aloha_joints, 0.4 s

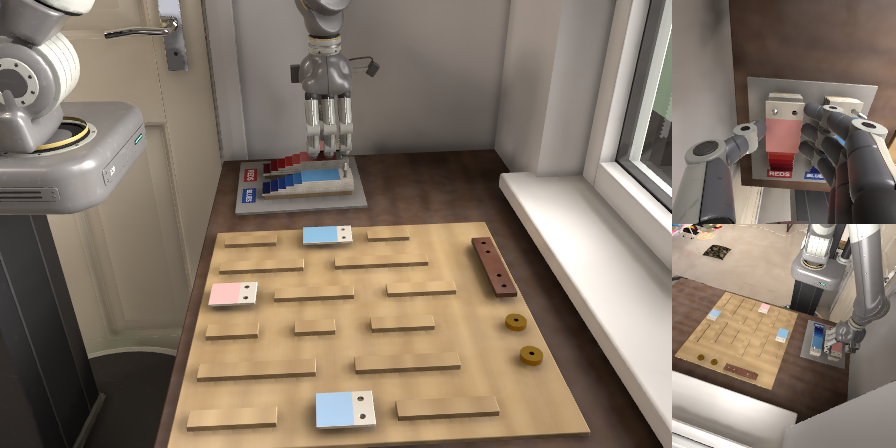R joints -6 30 32 113 -36 50 120, 476 270 75, 0 1 -100, 14 -99 -1, 46, tips 0 -36 176, 30 34 178, 0 34 178, -30 33 178. Torso joints 651. Camera 549 -877 548, -5 86 -50, 100 4 -2
[-0.109, 0.532, 0.559, 1.965, -0.625, 0.877, 2.098, 0.30, 0.000, -0.036, 0.176, 0.030, 0.034, 0.178, 0.000, 0.034, 0.178, -0.030, 0.033, 0.178, 0.651]

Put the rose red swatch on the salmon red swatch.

[-0.111, 0.536, 0.554, 1.968, -0.626, 0.868, 2.103, 0.20, 0.000, -0.032, 0.175, 0.030, 0.032, 0.178, 0.000, 0.030, 0.177, -0.030, 0.031, 0.177, 0.651]
